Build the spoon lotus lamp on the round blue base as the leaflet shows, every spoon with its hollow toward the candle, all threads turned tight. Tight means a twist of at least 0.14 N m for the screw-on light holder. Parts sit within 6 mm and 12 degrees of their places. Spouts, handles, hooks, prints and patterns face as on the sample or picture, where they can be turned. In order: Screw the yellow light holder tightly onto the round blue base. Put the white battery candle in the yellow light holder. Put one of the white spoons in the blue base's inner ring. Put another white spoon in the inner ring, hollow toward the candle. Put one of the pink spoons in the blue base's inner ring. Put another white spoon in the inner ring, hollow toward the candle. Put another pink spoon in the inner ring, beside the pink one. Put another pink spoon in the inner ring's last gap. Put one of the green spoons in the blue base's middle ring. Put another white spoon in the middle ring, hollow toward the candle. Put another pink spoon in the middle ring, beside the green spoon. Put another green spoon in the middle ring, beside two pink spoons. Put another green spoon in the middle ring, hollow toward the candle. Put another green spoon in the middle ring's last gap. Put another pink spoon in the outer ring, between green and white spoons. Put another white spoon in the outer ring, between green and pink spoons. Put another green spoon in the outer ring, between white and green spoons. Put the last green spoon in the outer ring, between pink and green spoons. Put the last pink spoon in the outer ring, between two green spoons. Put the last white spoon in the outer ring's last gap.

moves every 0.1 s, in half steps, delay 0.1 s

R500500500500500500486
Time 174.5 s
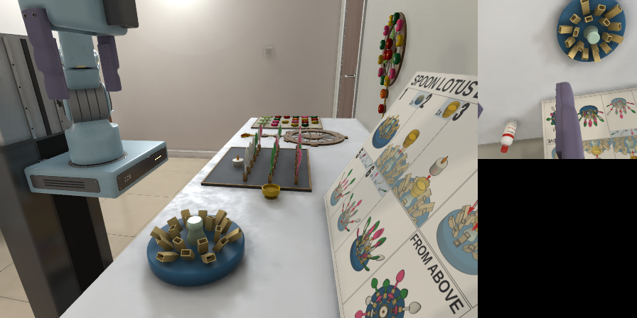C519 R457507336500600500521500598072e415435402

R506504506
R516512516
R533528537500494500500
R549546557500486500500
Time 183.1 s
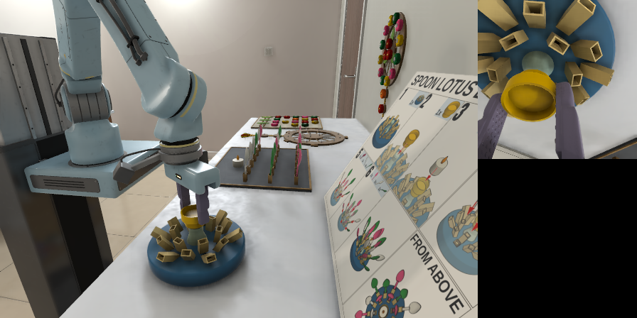C519 R473561354500600500441500581044e428451387

R520506506500608500500
R522506503500610500500
R522506499500610500500
R520506495500608500500
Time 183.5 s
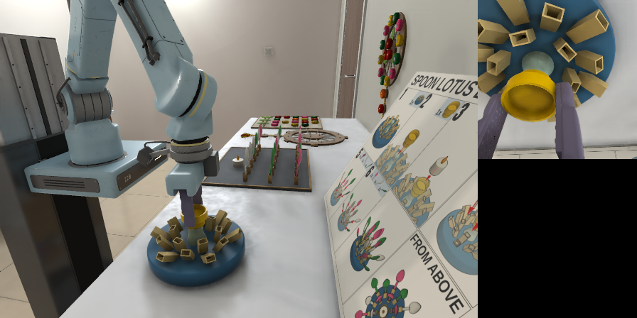C519 R477561355500600500519500598044e436451394

R518506490500608500500
R516506486500610500500
R512506484500608500500
R510506482500610500500
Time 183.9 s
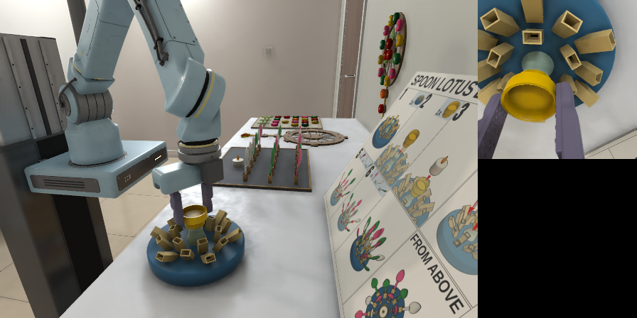C519 R481561353500600500584500555044e445453400

R506506480500610500500
R503506480500610500500
R499506480500610500500
R493506480500610500500
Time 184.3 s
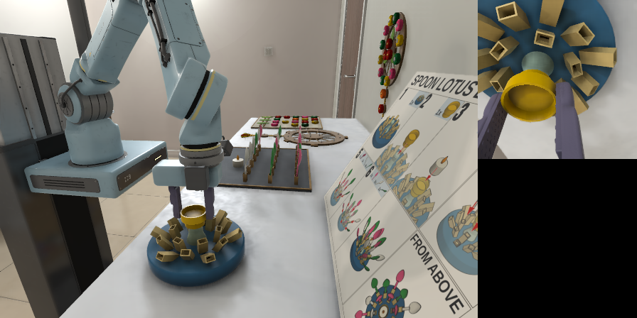C519 R481561348500600500595500468044e454459405

R488506482500612500500
R486506486500608500500
R484506488500610500500
R482506492500610500500
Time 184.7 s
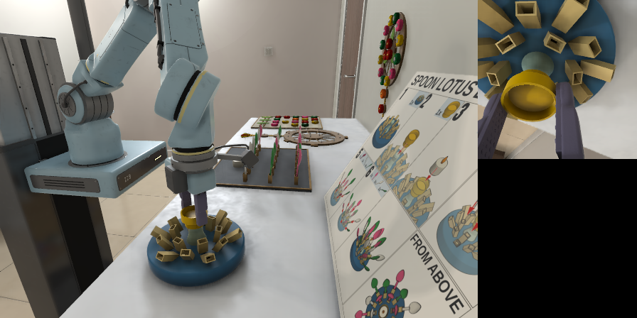C519 R479561345500600500551500414044e459462408

R480506496500610500500
R478506501500610500500
R480506505500610500500
R482506510500610500500
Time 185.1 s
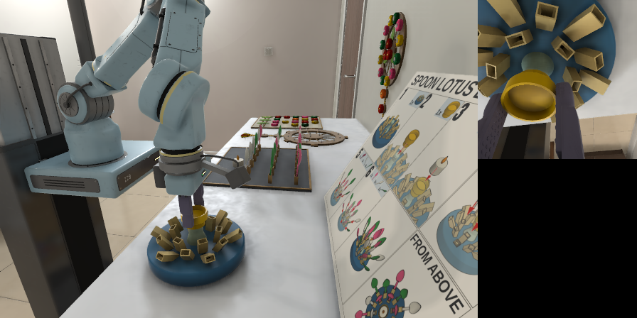C519 R475561345500600500473500404044e465467413

R484506512500610500500e537540535
R486506516500610500500
R490506518500608500500
R494504518500598500500
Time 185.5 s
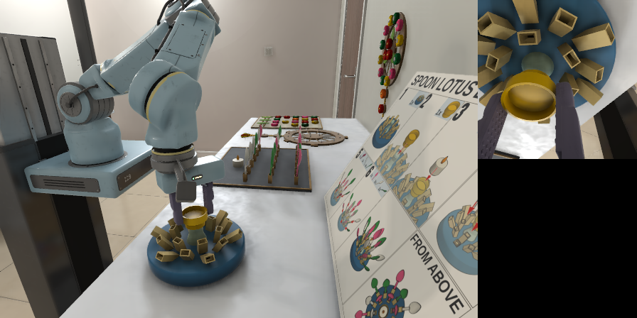C519 R471561348501600500407501462044e473477421

R496504516500582500500
R498504510500552500500
R500504506500524500500
hold
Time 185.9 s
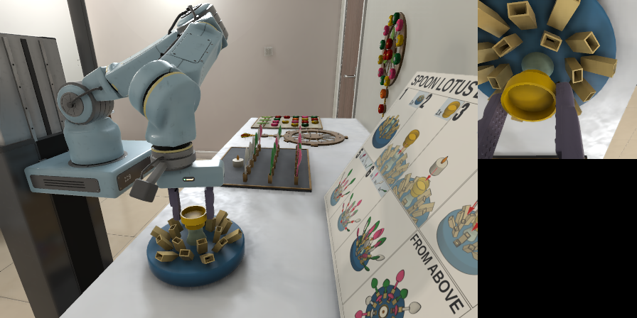C519 R471561350501600500400501502044e477481425

hold
R500502500500500500511
R500500500
R498500500
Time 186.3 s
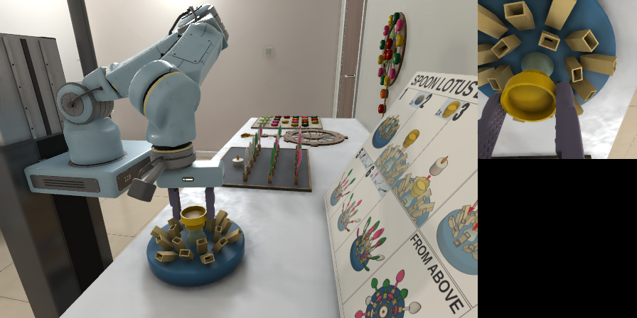C519 R471561350501600500400501503050e477481426

R496500500
R496500498500490500500
R498500496500476500500
R500500488500448500500
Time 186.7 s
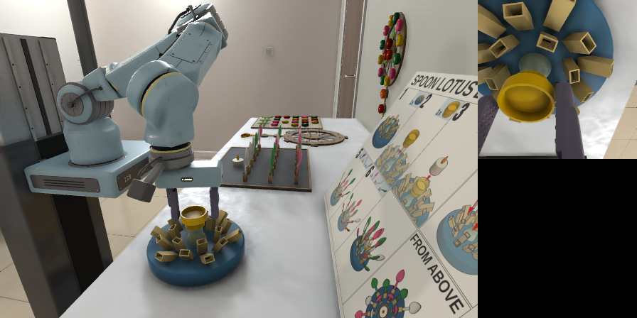C519 R470562350501600500400501498056e476481425

R504500482500420500500
R508500480500404500500
R512500482500396500500
R516498484500392500500
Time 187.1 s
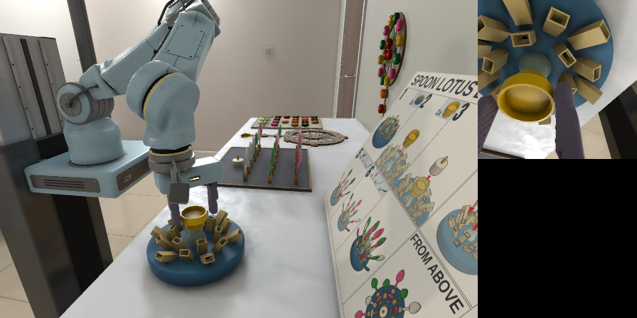C519 R471562346500600500419500441056e472475420

R518498486500394500500
R522500491500396500500
R524500495500394500500
R522500501502394500500
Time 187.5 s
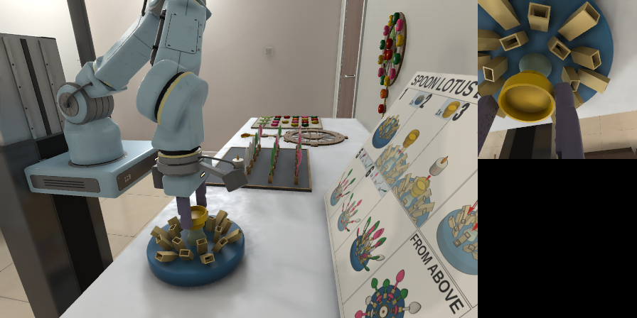C519 R475562344500600500486500401056e465468413

R522500505502394500500
R522500509500396500500
R520498512500396500500
R516500516500396500500
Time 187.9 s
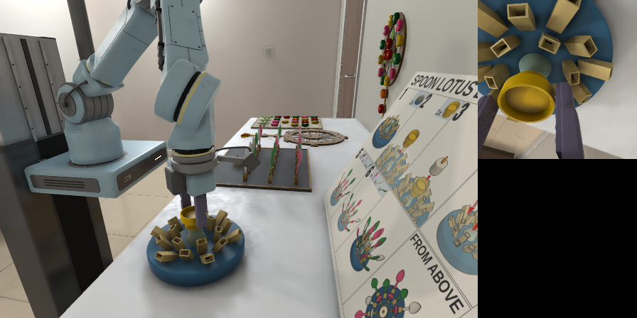C519 R480561345500600500562500421056e459463408

R512500518500394500500
R507500522500392500500
R503500524500394500500
R499500524500396500500
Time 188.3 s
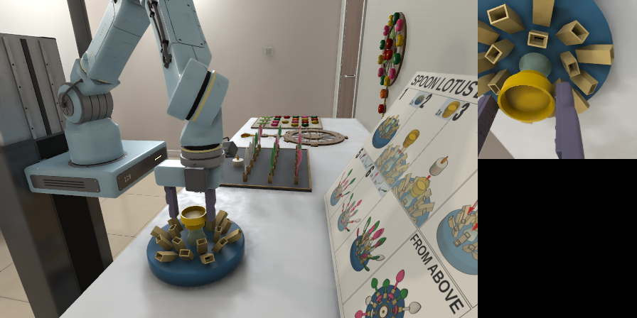C519 R482561349500600500599500490056e453459404

R495500524502396500500
R490500520500396500500
R486500518500394500500
R484500516500394500500
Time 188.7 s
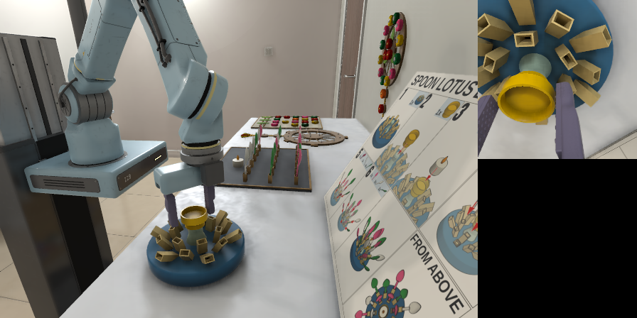C519 R481562354500600500577500563056e446454400

R480500511500394500500
R478500507500394500500
R478500503500394500500
R476500499500394500500
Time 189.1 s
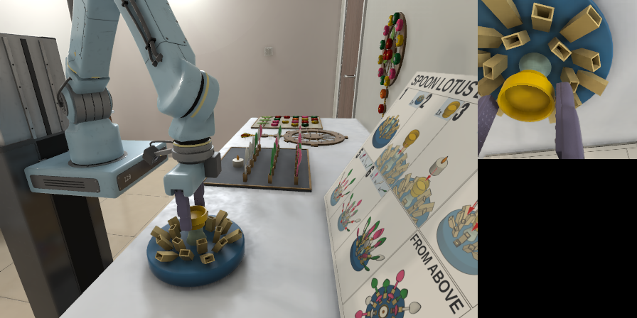C519 R476562356500600500499500600056e436451394

R476500495500394500500
R478500491500398500500
R484500488500408500500
R490500490500436500500
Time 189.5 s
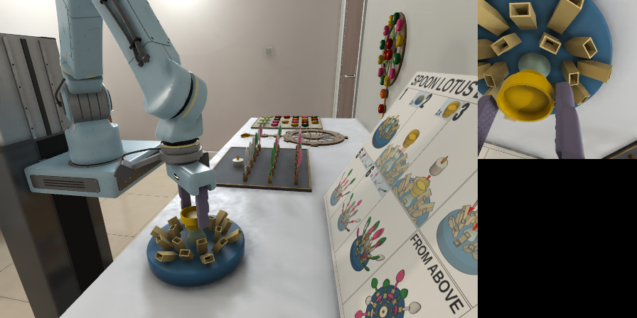C519 R472562355500600499436500577056e429450388

R496500494500464500484
R502500496
R504502496500498500500
R502502498
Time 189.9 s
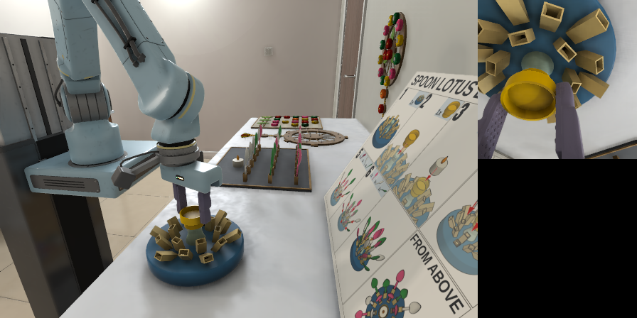C519 R471561353500600499420500559045e426451385

R502502498500500500492
hold
hold
R500504502500512500500
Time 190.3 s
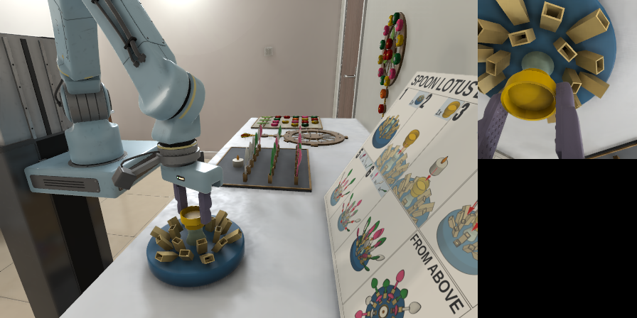C519 R471561353500600499419500559044e426451385

R502506504500526500500
R508506506500554500500
R512508510500584500500
R518508508500602500500
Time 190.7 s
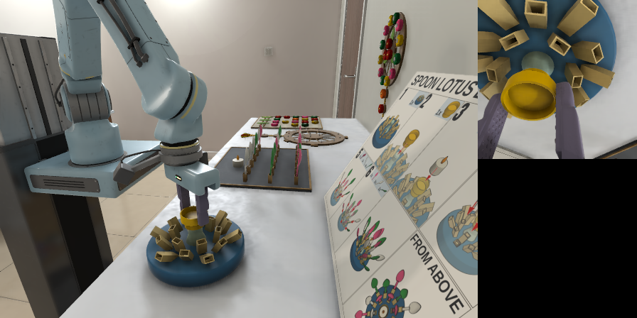C519 R473561354500600499440500580044e428451387

R520508506500608500500
R520508503500610500500
R520508501500608500500
R520508497500610500500
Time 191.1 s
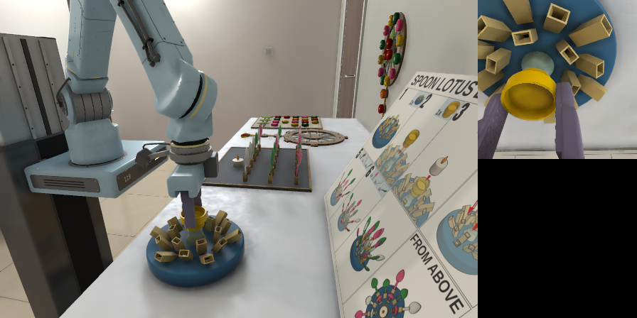C519 R477562355500600500514500599044e436451393

R518508492500610500500
R516508488500610500500
R512508486500610500500
R510508482500612500500
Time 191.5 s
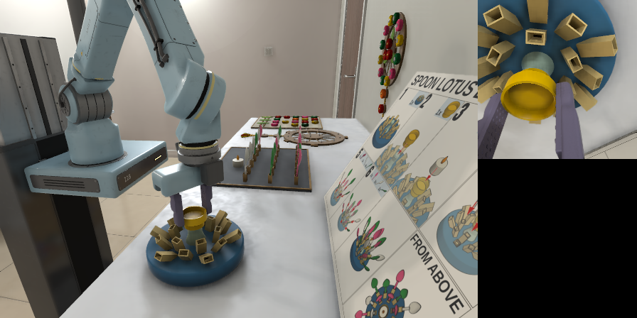C519 R480562353500600500581500559044e444454399

R506508482500610500500
R503508480500610500500
R499508480500610500500e539528523
R495508480500612500500
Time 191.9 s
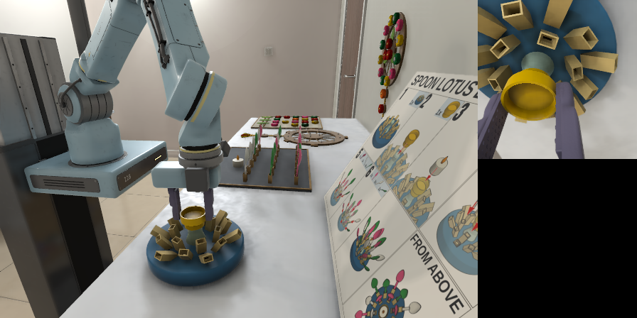C519 R481562348500600501596500471044e454459404

R492508484500610500500
R488508486500610500500
R484508488500610500500
R482510492500610500500
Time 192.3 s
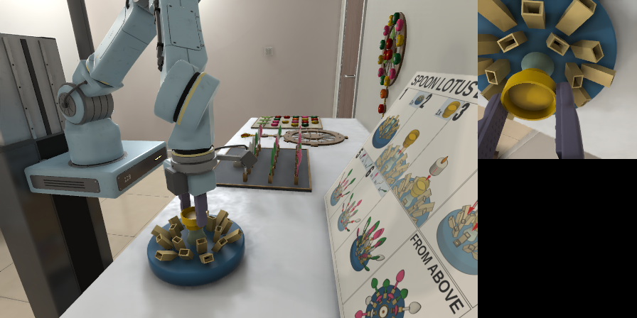C519 R479562345501600501554500416044e459463408

R482510496500608502500
R480512499500612502500
R480512503500610500500
R482512508500604502500
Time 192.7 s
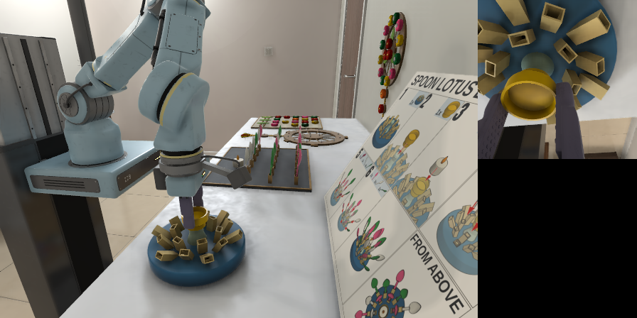C519 R474562345501600500467501406044e466469414

R484512510500594502500
R488512510500582502500
R492512510500570502500
R494512508500558502500
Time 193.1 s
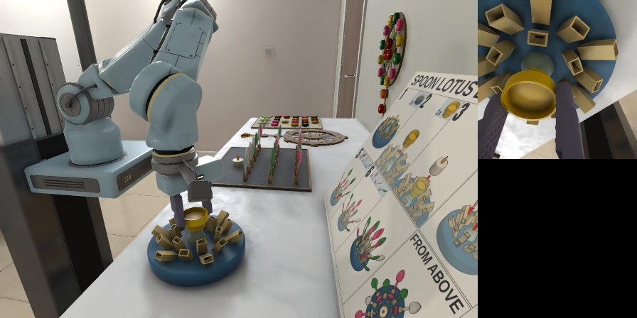C519 R472562347501600500419501441044e471474419

R496512506500544502500
R496512504500528502500
R498512504500514502500
hold
